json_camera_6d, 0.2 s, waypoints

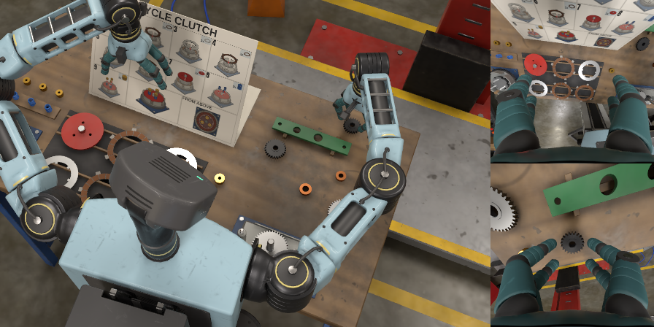R 280 -119 1639, -1 44 90, -80 -55 26, 43, tips 18 -30 131, 19 29 131, -19 29 131, -19 -29 131. L -236 -202 1389, -1 44 90, 96 26 -12, 112, tips 19 66 131, 19 -66 131, -19 -66 131, -19 66 131. Base. Camera 1466, 1 -44 -90
{"right": {"position": [0.280, -0.119, 1.639], "rotation": [-0.605, 0.711, -0.359, -0.796, -0.548, 0.258], "gripper": 0.043, "thumb": [0.018, -0.030, 0.131], "index": [0.019, 0.029, 0.131], "middle": [-0.019, 0.029, 0.131], "ring": [-0.019, -0.029, 0.131]}, "left": {"position": [-0.236, -0.202, 1.389], "rotation": [0.281, -0.860, 0.426, 0.960, 0.256, -0.116], "gripper": 0.112, "thumb": [0.019, 0.066, 0.131], "index": [0.019, -0.066, 0.131], "middle": [-0.019, -0.066, 0.131], "ring": [-0.019, 0.066, 0.131]}, "base": [0.000, 0.000, 0.000]}

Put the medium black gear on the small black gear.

{"right": {"position": [0.280, -0.112, 1.651], "rotation": [-0.605, 0.711, -0.359, -0.796, -0.548, 0.258], "gripper": 0.043, "thumb": [0.018, -0.030, 0.131], "index": [0.019, 0.030, 0.131], "middle": [-0.019, 0.029, 0.131], "ring": [-0.019, -0.030, 0.131]}, "left": {"position": [-0.236, -0.201, 1.389], "rotation": [0.281, -0.860, 0.426, 0.960, 0.256, -0.116], "gripper": 0.112, "thumb": [0.019, 0.066, 0.131], "index": [0.019, -0.066, 0.131], "middle": [-0.019, -0.066, 0.131], "ring": [-0.019, 0.066, 0.131]}, "base": [0.000, 0.000, 0.000]}
